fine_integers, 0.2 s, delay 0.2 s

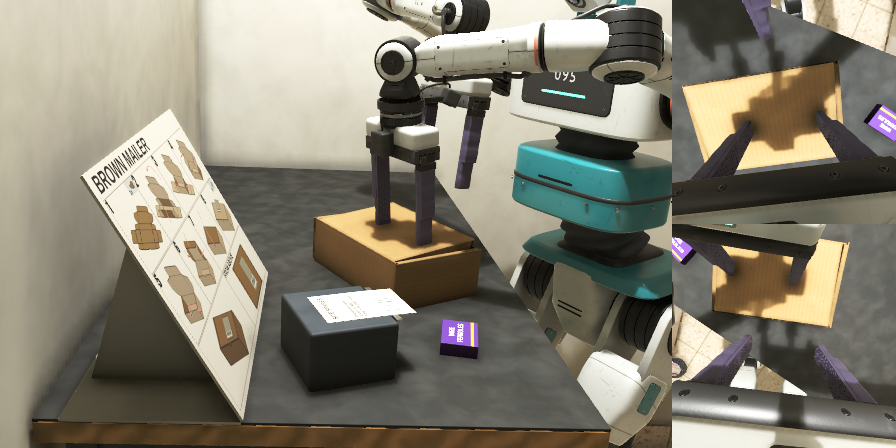R 388 -25 1008, 8 0 -100, -1 -100 0, 99. L 504 30 946, -10 0 -99, 1 100 0, 100. Camera 1147 878 1282, -50 -81 -30, -86 51 4
38817,-2471,100839,-31350,186,-1288,9948,50429,3042,94649,-195,-30380,4,10040

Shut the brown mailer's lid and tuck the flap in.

39071,-4233,103814,-31350,188,-856,9948,50516,2977,93109,-215,-30386,33,10044
